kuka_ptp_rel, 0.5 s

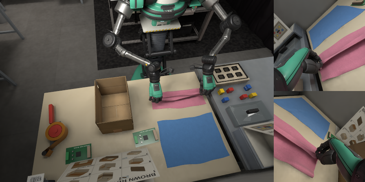R joints 43 36 -52 95 25 -70 48, 556 -149 849, -2 -1 -100, 100 -1 -2, 0, tips 19 49 121, 24 58 126, 5 52 124, -12 50 121, -28 52 109. L joints 56 42 -70 95 33 -65 57, 555 151 848, -3 1 -100, -100 0 3, 0, tips 18 -49 121, 19 -61 126, 4 -51 123, -12 -51 122, -27 -54 109. Torso joints 298. Base. Camera 983 -354 1711, -50 9 -86, 17 99 0

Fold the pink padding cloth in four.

R: PTP_REL {A1 -0.38, A2 -0.55, A3 -0.25, A4 -1.42, A5 -1.33, A6 2.03, A7 0.20}
L: PTP_REL {A1 0.28, A2 -0.15, A3 -1.42, A4 -1.14, A5 -1.41, A6 2.25, A7 1.20}
